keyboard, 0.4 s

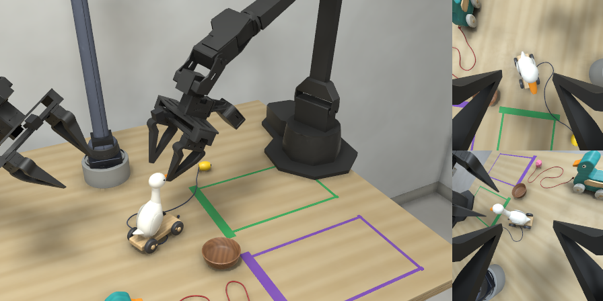R -243 408 627, 69 72 -6, -42 33 -85, 66. L -108 446 689, -40 88 -26, -53 1 85, 66. Camera 594, 0 52 86, 100 0 0

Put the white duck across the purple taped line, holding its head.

L> a11 f28 s7 x25
